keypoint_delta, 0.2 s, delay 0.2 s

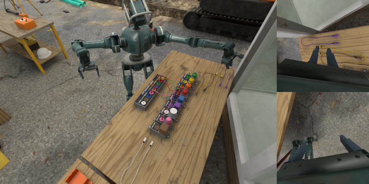R -402 753 867, 0 100 0, -98 0 -20, 110. L 702 786 969, 41 91 9, -74 39 -55, 25. Base. Camera 988, -3 74 67, 100 4 0

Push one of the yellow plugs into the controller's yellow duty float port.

R500500500 L496539504505491563515481528 B500500500
